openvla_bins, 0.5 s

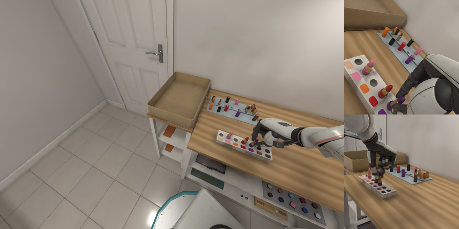R 423 133 589, 1 64 77, 4 -77 64, 1, tips 22 50 176, 23 81 178, 9 64 90, -14 60 80, -31 59 73. Base. Camera 611, 0 -66 -75

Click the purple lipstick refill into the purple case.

128 133 134 128 128 128 0 129 133 126 129 124 126 128 128 128 128 128 128 128 128 128 128 128 128
